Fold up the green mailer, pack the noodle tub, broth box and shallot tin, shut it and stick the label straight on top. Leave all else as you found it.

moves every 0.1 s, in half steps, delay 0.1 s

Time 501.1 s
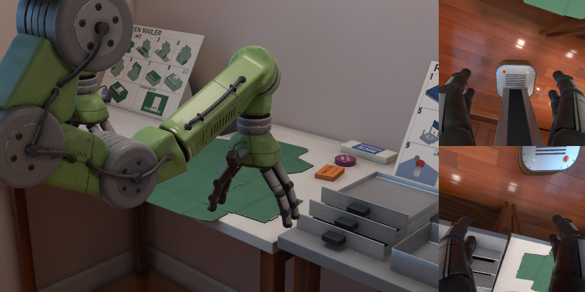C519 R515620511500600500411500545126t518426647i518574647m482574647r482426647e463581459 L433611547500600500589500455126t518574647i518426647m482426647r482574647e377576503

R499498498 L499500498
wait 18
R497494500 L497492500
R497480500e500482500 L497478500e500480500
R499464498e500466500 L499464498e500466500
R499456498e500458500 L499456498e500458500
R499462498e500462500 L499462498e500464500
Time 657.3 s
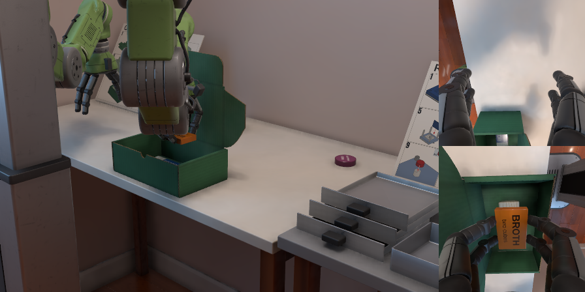C519 R474617613500600500430500428044t519470646i518530646m482530646r482470646e474582541 L416617683502600502570497571126t519574647i518427647m482426647r482574646e406575608

Re500456490
Re500456490
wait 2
R503532500
R505566504e502530494
R505582504
R502578501
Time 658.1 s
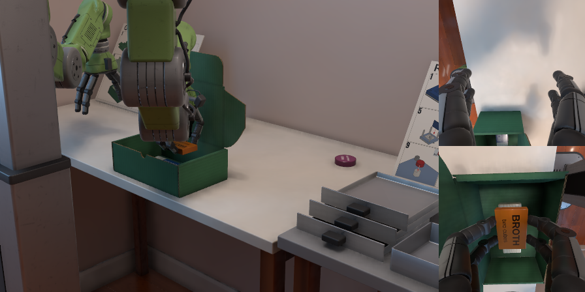C519 R475628614500600499430499428044t519470646i518530646m482530646r482470646e474587540 L416617683502600502570497571126t519574647i518427647m482426647r482574646e406575608

R500556497
R498530496
R500512497
R500508497t500510498i500485497m500485497r500515496
Rt500503499i500495499m500495499r500505499
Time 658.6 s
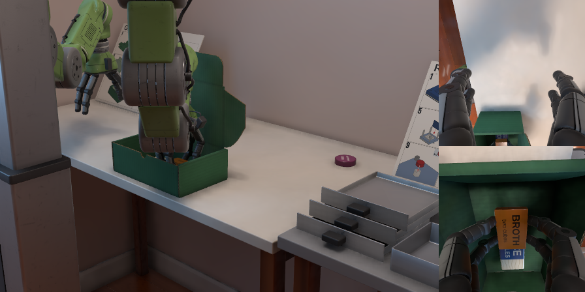C519 R475637614500600500430500428044t519470646i518530646m482530646r482470646e474590538 L416617683502600502570497571126t519574647i518427647m482426647r482574646e406575608

R500500497500498500500t500499500i500501500m500501500r500499500
Rt500499500i500501500m500501500r500499500
Rt500498500i500501500m500501500r500499500
Rt500498500i500502500m500502500r500498500
Rt500494500i500505500m500506500r500494500
Ri500506500r500494500
Ri500504500
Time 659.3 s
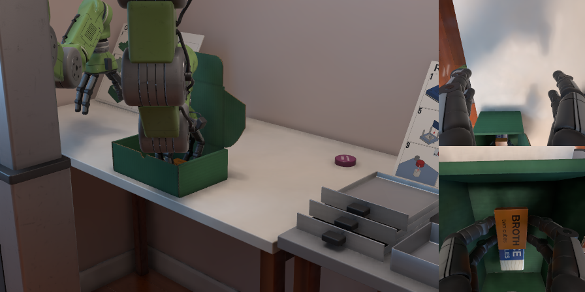C519 R475637614500600500431500428054t519464646i518535646m482535646r482465646e474590538 L416617683502600502570497571126t519574647i518427647m482426647r482574646e406575608

Rr500498500
hold
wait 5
R499448494
R504402485
R520398460
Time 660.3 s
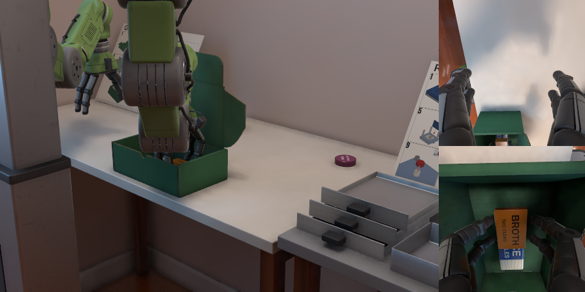C519 R475634613500600500431500428059t519462646i518538646m482538646r482462646e474589538 L417617683502600502570497571126t519574647i518427647m482426647r482574646e406575608

R541424431
R565454416
R583480412t500497500i500503500m500503500r500497500
R593496415t500492500i500509500m500508500r500492500
R598498419t500491500i500510500m500510500r500490500
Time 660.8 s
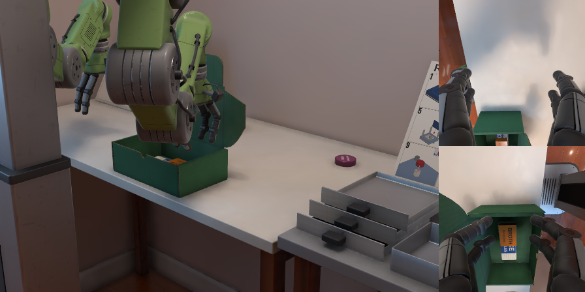C519 R487617597499600501431500428060t519461646i518538646m482538646r482462646e475581526 L416617683502600502570497571126t519574647i518427647m482426647r482574646e406575608

R604500431t500493500
R610500443m500504500r500496500
R617500460
R621500478
R621500508
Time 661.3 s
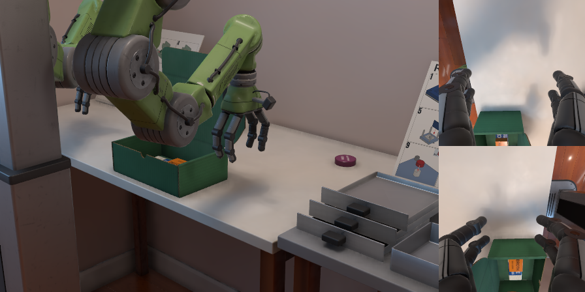C519 R518617581499600500431499428079t519452646i518548646m482548646r482452646e479578522 L416617683502600502570497571126t519574647i518427647m482426647r482574646e406575608

R618498536
R612498554
R606498565
R603496569
R601496573
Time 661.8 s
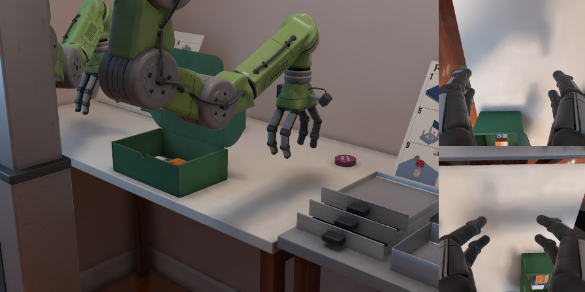C519 R548617593498600499431498428079t519452646i518548646m482548646r482452646e500574541 L417617683502600502570497571126t519574647i518427647m482426647r482574646e406575608

R599498574
R598498576
R589496574504502495500
R582498571
R556498552
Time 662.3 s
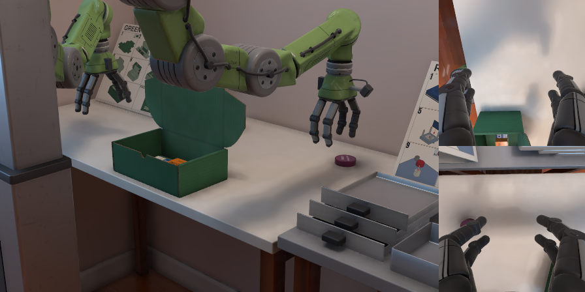C519 R572617612499600498430498428080t519452646i518548646m482548646r482452646e520561561 L417617683502600502570497571126t519574647i518427647m482426647r482574646e406575608

R526496525
hold
hold
hold
hold
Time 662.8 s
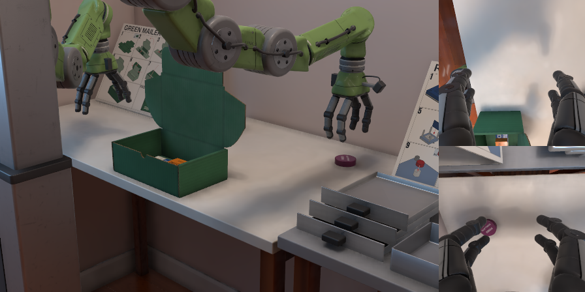C519 R578617617500600500430500428080t519452646i518548646m482548646r482452646e523557563 L416617683502600502570497571126t519574647i518427647m482426647r482574646e406575608

B501501500
B508505500
B520513501
B532520501
B539525501
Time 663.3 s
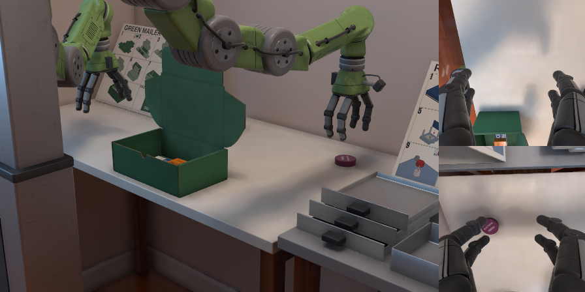C519 R579616622500600501430501428080t519452646i518548646m482548646r482452646e525557572 L417615688502600503570496571126t519574647i518427647m482426647r482574646e408575617

B539524501
B532520501
B519512501
hold
hold
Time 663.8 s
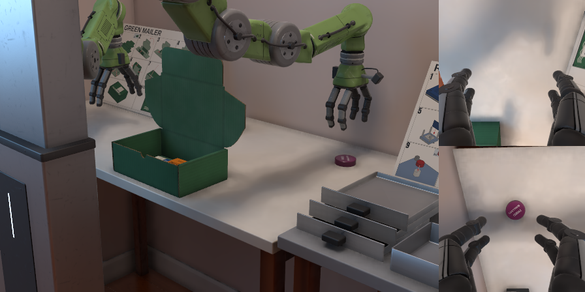C519 R583618645500600499431499428080t519452646i518548646m482548646r482452646e528558587 L421618709502600501570498572126t519574647i518427647m482426647r482574646e411575632

R496492485
hold
hold
hold
hold
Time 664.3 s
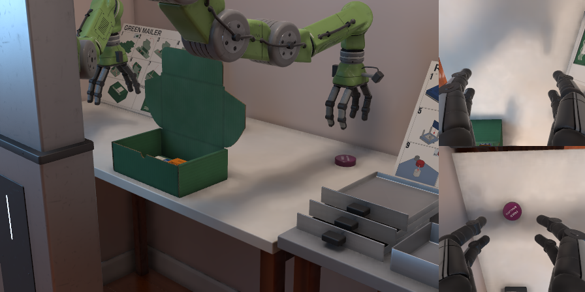C519 R583617642500600500431500428080t519452646i518548646m482548646r482452646e528557587 L421617707502600502570497572126t519574647i518427647m482426647r482574646e411575632

hold
hold
hold
R499528492t500503500i500497500m500497500r500502500
R500560487r500503500
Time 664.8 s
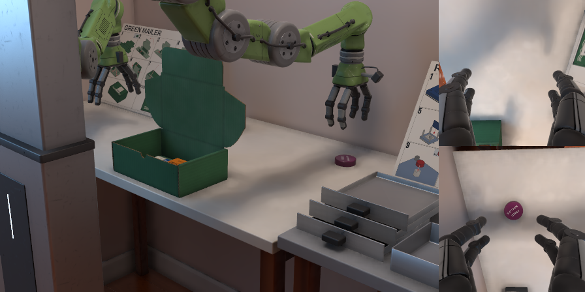C519 R583617642500600500431500428080t519452646i518548646m482548646r482452646e528558587 L421616706502600502570497572126t519574647i518427647m482426647r482574646e410575632

R498576486t500508500i500490500m500490500r500510500
R498572489t500500501i500499500m500499500r500501500
R498572493t500506500i500491500m500491500r500509500
R498568496t500502500i500498500m500498500r500502500
R497550498i500496500m500496500r500504500
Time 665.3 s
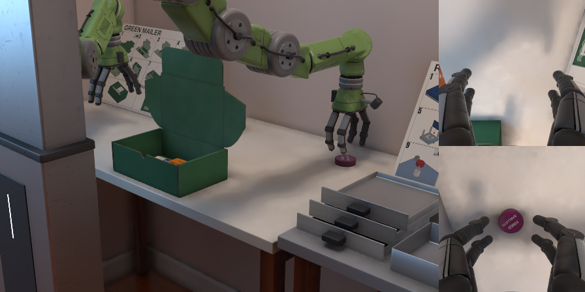C519 R582637640500600499431500428065t519458647i518540646m482540647r482460647e528563586 L421617707502600502570497572126t519574647i518427647m482426647r482574646e410575632

R498528499t500507499i500489499m500489499r500511499
R500514500t500505500i500495500m500495500r500505500
R500508497t500505500i500495500m500495500r500505500
Rt500504500i500496500m500496500r500504500
Rt500505500
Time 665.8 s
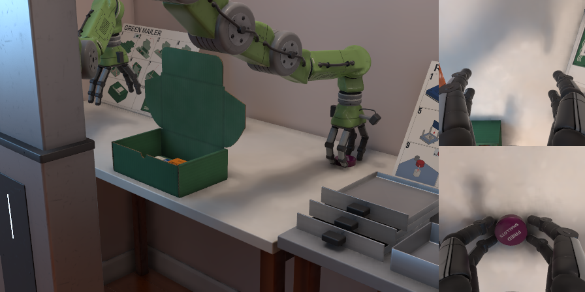C519 R582643640500600500431500428052t519465646i518533646m482533646r482467646e529563587 L421617707502600502570497572126t519574647i518427647m482426647r482574646e410575632

Rt500505500i500496500m500495500r500505500
Rt500504500i500496500m500496500r500505500
Rt500504500i500496500m500501500r500499500
Ri500496499m500495499r500505499
Rt500508498i500488497m500487497r500513497
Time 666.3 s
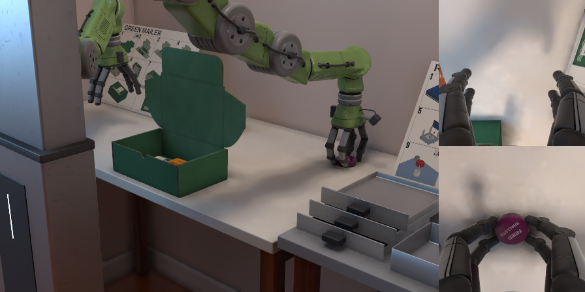C519 R583643640500600500431500428042t519471647i518529646m482529647r482471647e528563587 L421617707502600502570497572126t519574647i518427647m482426647r482574646e410575632

Rt500512496i500481494m500479494r500521494
Rt500513496i500481494m500480494
Rr500520494
hold
hold
R497496498t499511497m500483495
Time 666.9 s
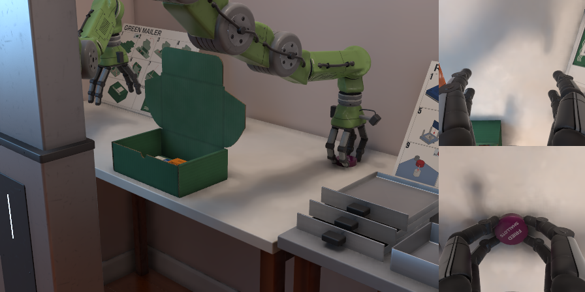C519 R582643640500600500431500428037t519473646i518526646m482526646r482472646e528563587 L421617707502600502570497572126t519574647i518427647m482426647r482574646e410575632

hold
hold
hold
R496454492
R495412484
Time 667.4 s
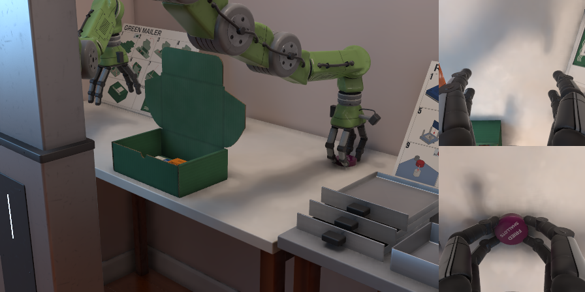C519 R582643639500600500431500428036t519474646i518526646m482525646r482472646e528563587 L421617707502600502570497572126t519574647i518427647m482426647r482574646e410575632

R497396465
R495408444
R496428422
R495446406
R493464397
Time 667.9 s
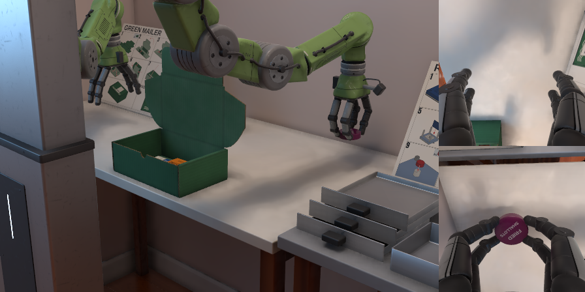C519 R581620626501600501431502428036t519474646i518526646m482525646r482472646e523568577 L421617707502600502570497572126t519574647i518427647m482426647r482574646e410575632

R490478400
R492490434
R495496474
hold
R500500500
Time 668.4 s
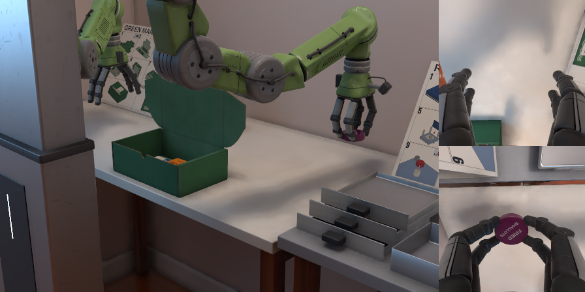C519 R580616610501600501431501428035t519475645i518526646m482524646r482472646e518572566 L421617707502600502570497572126t519574647i518427647m482426647r482574646e411575632

hold
B494502500
B483504500
B470506500
B459508501
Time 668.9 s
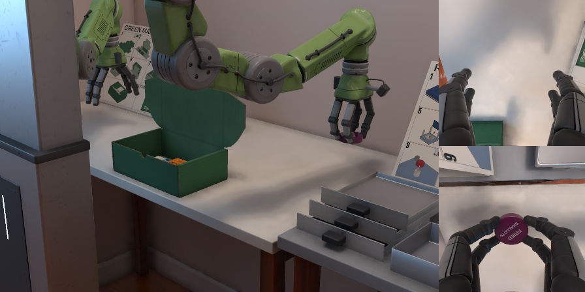C519 R577617609500600500431500428035t519476645i518526645m482524646r482472646e516571565 L418617705502600502570498572126t519574647i518427647m482426647r482574646e408575630

B449511501
B442513501
B437514500
B435514501
B436514501
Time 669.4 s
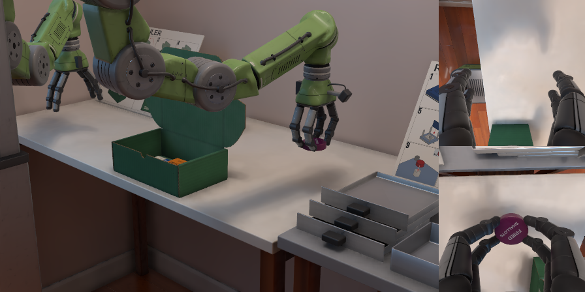C519 R548616590500600500431500428034t519476645i518526645m482524646r482472646e487571546 L389617686502600502570497572126t519574647i518427647m482426647r482574646e379575611

B439513501
B444512500
Rt500507498i500481495 B451510500
B461508500
B473506501
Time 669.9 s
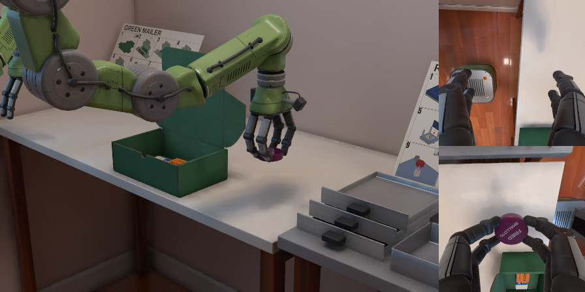C519 R524616574501600500431501428034t519476645i518526646m482524646r482472646e464571530 L365616670503600502569497572126t519574647i518427647m482426647r482574646e356575595

Ri500483495 B485504500
hold
hold
hold
hold
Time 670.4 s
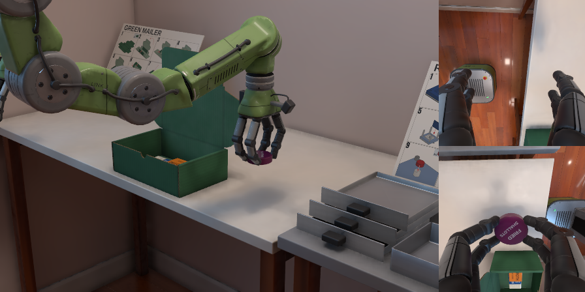C519 R522617573500600500431500428036t519474646i518526646m482525646r482472646e461571528 L363617668502600502569497572126t519574647i518427647m482426647r482574646e352575593

hold
hold
hold
hold
hold
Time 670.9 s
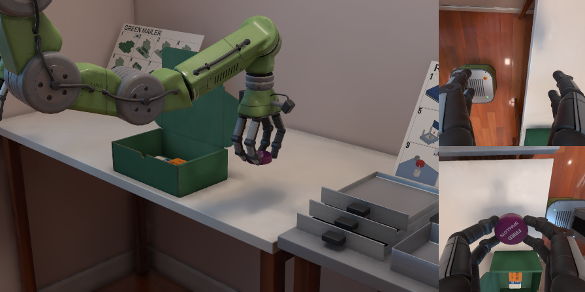C519 R521616572500600500431500428037t520473646i518526646m482526646r482472646e460571528 L362617668502600502569497572126t519574647i518427647m482426647r482574646e352575593

hold
R453498522
R406498547
R383500562500502500500
R385498568
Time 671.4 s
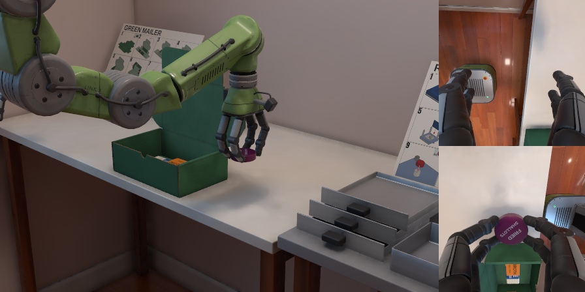C519 R507616581501600500431501428037t520473646i518526646m482526646r482472646e452574529 L362617668502600502569497572126t519574647i518427647m482426647r482574646e352575593

R395500576
R403500582t498511497i501483495m501483495r501520494
R408502588i501483495m501483495r501520494
R411500591i501483495m501483495r501520494
R413498595t499511497i501483495m501483495r501520494
